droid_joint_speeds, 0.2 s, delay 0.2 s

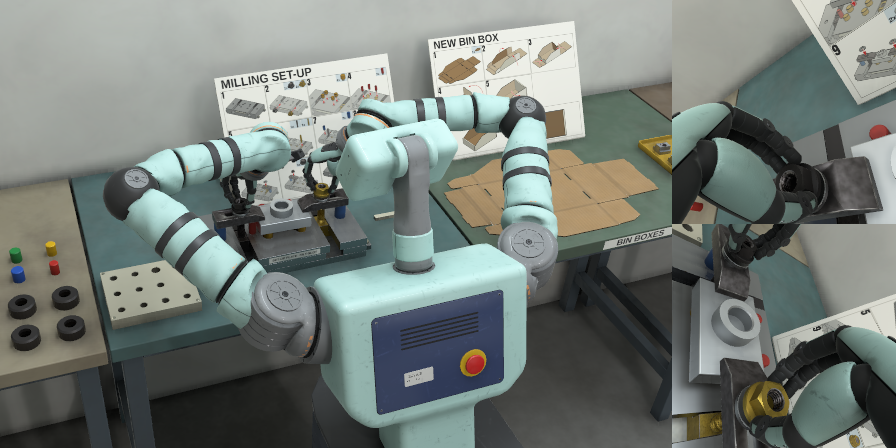R joints 126 57 -87 107 -104 61 -161, 543 -1 135, 1 0 -100, 68 74 1, 25, tips 13 20 104, 20 57 105, 5 58 105. L joints 127 70 -87 119 113 -112 138, 544 174 135, 0 0 -100, -89 -46 0, 23, tips 13 -21 104, 20 -55 105, 5 -58 105. Torso joints 111. Base. Camera -824 523 1135, 74 -30 -60, -35 -94 4

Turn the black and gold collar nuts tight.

[0.48, -0.47, -0.37, -0.03, -0.70, 1.19, 1.85, 0.88, 0.000, 0.000, 0.000, 0.000, 0.000, 0.000, 0.000, 0.000, 0.000, -0.76, 0.44, 0.76, -0.02, -0.25, 1.34, -2.79, 0.92, 0.000, 0.000, 0.000, 0.000, 0.005, -0.001, -0.001, 0.006, -0.002, 0.000, 0.000, 0.000, 0.00]
